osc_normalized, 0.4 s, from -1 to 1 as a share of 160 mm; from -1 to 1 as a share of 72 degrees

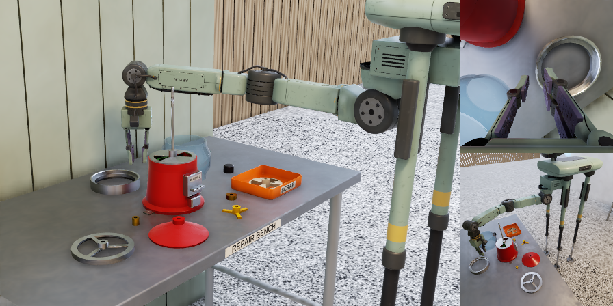R 886 200 93, 0 0 -100, 76 65 0, 25. Base. Camera -368 1381 645, 58 -75 -30, -79 -62 2

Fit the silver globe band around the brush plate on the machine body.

[0.005, -0.001, -0.055, 0.002, 0.002, -0.003, 0.59, 0.000, 0.000, 0.000]
